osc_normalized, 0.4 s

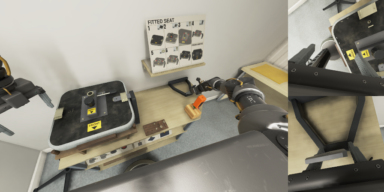R 624 -627 49, 49 5 -87, 9 -100 0, 65. L 379 314 452, -11 13 -99, 81 -56 -16, 110. Base. Head -15 50. Camera 125 -20 751, 62 -17 -77, -26 -97 0

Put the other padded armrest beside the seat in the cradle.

[0.001, 0.001, 0.001, 0.000, 0.000, 0.000, -0.10, 0.000, 0.000, 0.000, 0.000, 0.000, 0.000, -1.00, 0.000, 0.000, 0.000, 0.000, 0.000]
